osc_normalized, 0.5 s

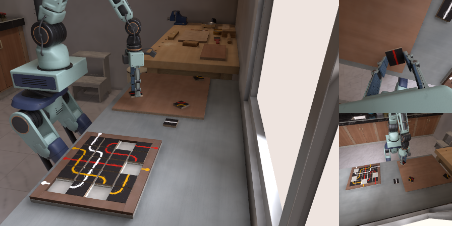R 388 46 87, -1 0 -100, 52 -85 -1, 54. Base. Camera 761 -1087 573, -17 88 -45, 98 19 2

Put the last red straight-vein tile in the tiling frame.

[0.141, -0.685, 0.038, -0.002, 0.001, -0.266, 0.31, 0.000, 0.000, 0.000]
